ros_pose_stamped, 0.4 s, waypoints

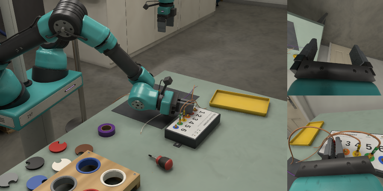R 826 -33 62, 97 22 -12, 22 -98 0, 7. L 534 441 201, 0 0 -100, 0 100 0, 94. Camera 1147 -1067 684, -39 79 -47, 90 43 -2
right_pose: {position: {x: 0.8264, y: -0.0335, z: 0.0622}, orientation: {x: -0.744, y: -0.083, z: -0.659, w: 0.074}}
right_gripper: {position: 0.0072}
left_pose: {position: {x: 0.5341, y: 0.4410, z: 0.2012}, orientation: {x: 0.000, y: 1.000, z: 0.000, w: 0.000}}
left_gripper: {position: 0.0940}

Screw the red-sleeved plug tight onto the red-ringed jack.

right_pose: {position: {x: 0.8260, y: -0.0310, z: 0.0611}, orientation: {x: -0.738, y: 0.112, z: -0.658, w: -0.097}}
right_gripper: {position: 0.0002}
left_pose: {position: {x: 0.5342, y: 0.4408, z: 0.2013}, orientation: {x: 0.000, y: 1.000, z: 0.000, w: 0.000}}
